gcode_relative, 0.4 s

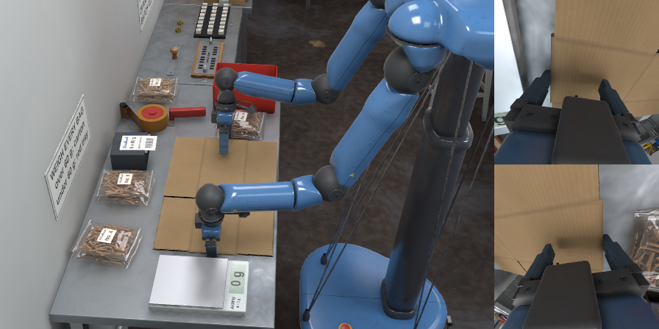R 537 -133 858, 0 25 -97, 0 -97 -25, 94. L 534 260 829, 0 -30 -95, 1 -95 30, 94. Base. Camera 389 1457 2112, 4 -76 -64, -100 -6 2

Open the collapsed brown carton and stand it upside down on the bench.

T1 G91 G1 X0.0 Y-14.4 Z53.0 A3.5 B-1.1 C-0.3 S94.0
T2 G91 G1 X-0.3 Y-15.3 Z13.7 A-15.8 B-1.1 C1.0 S94.0
